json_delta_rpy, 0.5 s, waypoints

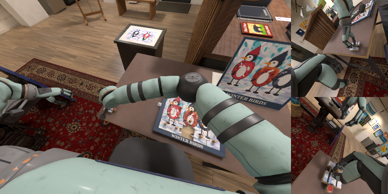R 330 267 30, 0 0 -100, 42 91 0, 4, tips 13 30 104, 20 44 105, 6 48 105. L 292 446 112, 0 0 -100, -77 64 0, 27, tips 13 -20 104, 20 -59 105, 5 -59 106. Camera 142 -3 529, 48 12 -87, 18 -98 -4

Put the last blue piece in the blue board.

{"right": {"position": {"x": -9.3, "y": -62.3, "z": 43.1}, "rotation": {"roll": -0.1, "pitch": 0.4, "yaw": 12.2}, "grip": 0.00, "thumb": {"thumb_x": 0.7, "thumb_y": 7.5, "thumb_z": -2.4}, "index": {"index_x": -0.9, "index_y": -2.9, "index_z": -1.7}, "middle": {"middle_x": -0.4, "middle_y": -3.5, "middle_z": -1.5}}, "left": {"position": {"x": -0.1, "y": 0.0, "z": 0.1}, "grip": 0.34, "thumb": {"thumb_x": 0.0, "thumb_y": -0.1, "thumb_z": 0.0}}}
